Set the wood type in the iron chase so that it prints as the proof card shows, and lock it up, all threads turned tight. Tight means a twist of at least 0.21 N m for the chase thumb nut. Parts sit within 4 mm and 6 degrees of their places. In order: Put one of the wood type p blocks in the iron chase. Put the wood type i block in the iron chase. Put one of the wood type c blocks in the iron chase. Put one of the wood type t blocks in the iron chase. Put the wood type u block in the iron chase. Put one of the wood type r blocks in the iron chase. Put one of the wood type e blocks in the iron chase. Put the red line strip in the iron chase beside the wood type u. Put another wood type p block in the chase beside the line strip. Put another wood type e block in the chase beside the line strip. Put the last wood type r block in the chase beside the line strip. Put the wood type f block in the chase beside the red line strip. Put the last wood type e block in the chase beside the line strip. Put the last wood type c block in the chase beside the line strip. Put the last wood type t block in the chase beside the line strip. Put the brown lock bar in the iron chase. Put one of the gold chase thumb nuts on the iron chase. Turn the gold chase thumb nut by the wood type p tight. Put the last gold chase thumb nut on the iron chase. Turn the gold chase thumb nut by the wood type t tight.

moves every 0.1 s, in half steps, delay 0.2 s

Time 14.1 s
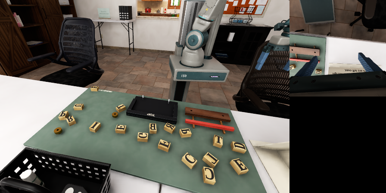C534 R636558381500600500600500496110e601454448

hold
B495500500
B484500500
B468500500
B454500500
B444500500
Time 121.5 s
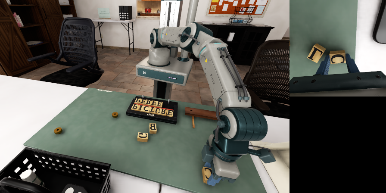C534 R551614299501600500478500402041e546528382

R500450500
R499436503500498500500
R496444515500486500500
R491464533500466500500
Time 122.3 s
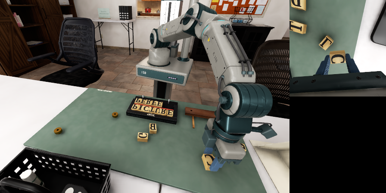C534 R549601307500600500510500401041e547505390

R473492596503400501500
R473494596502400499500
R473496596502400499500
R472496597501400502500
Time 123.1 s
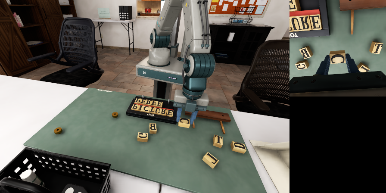C534 R538598347500600499600500495041e530475409

R475504595500400500500
R472506594500402500500
R473508596501402502500
R476510592503404501500
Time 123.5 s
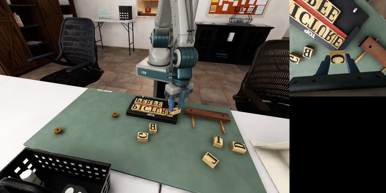C534 R533598364500600499584500554041e523469416

R482516573502424499500
R487518548502450499500
R493512525500474500500
hold
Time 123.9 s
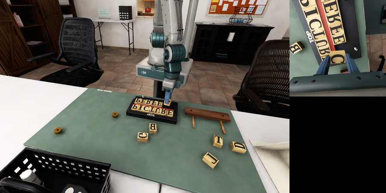C534 R528601383501600500531500595041e514465422

hold
hold
R500510500
R498522501
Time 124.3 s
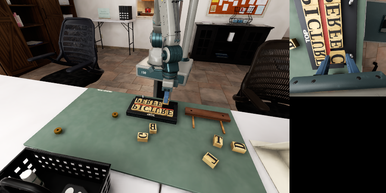C534 R527602385500600499523500597041e514465422

R498532501
R497532499
R498530497
R495524496
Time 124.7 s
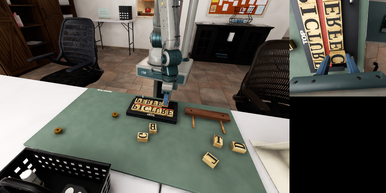C534 R527608385501600500524500597041e515468417

R496516498
hold
R500502500
hold
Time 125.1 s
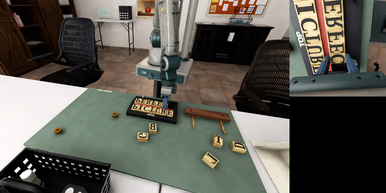C534 R526611384501600500524500597041e515470414

hold
hold
R500500500500500500510
R500500500500500500505
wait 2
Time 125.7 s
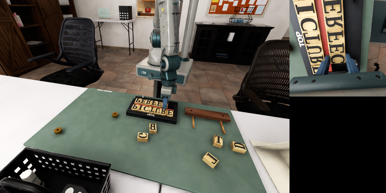C534 R526611384501600500524500597051e516470414

R500494500
R500480500
R505462494500502500500
R518446480
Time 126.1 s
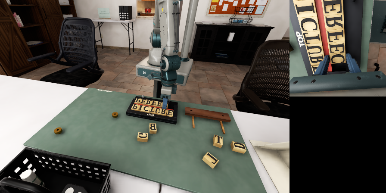C534 R527611384501600499524500597046e516470414

R538448457500504500512
R560468432500508500500
R576488416500510500500
R582498410500510500500
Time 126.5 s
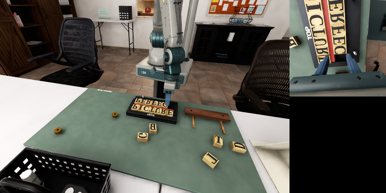C534 R532601378500600499526501597058e517467419

R580500411500508500500
R580502411500508500500
R580506411500510500500e549546452
R579510410500510500500
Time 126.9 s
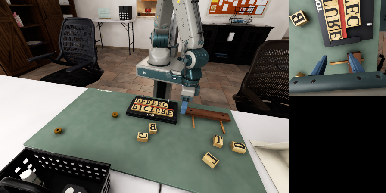C534 R548600361500600500532500595058e525474409

R580514411499510498500
R577516411497510499500
R569520424497508499500
R551524443498506501500
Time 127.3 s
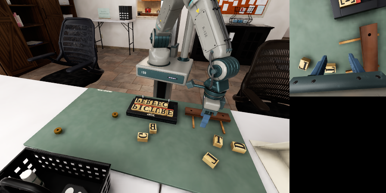C534 R565602342501600500539499592058e535487399

R529522468
R511512485
R502502496499500498500
hold
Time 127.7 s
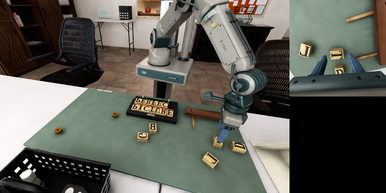C534 R574607332500600500543500590058e541495394

hold
hold
R500518500
R501536497
